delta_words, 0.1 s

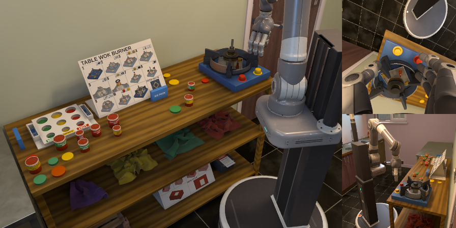R 453 797 1626, 0 100 0, -58 0 -81, 96, tips 0 -60 177, 30 59 179, 0 59 179, -30 59 179. Base. Camera 1010, -2 60 80, 100 4 0

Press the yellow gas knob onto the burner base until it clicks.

R left 1 up 43 near 3 tipaway 0 open 14t500492499i500506499m500506499r500507499 B500500500
